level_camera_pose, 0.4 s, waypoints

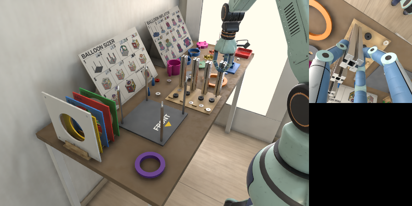R 309 513 941, 0 100 0, -52 0 -85, 16, tips 0 -32 154, 7 5 147, -7 4 148. Base. Camera 690, 0 60 80, 100 0 0
R577628485500600500448500415016t500500500i500500500m500500500 B500500500

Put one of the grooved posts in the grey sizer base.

R577624485500600500447500415002t500511498i497494498m503494498
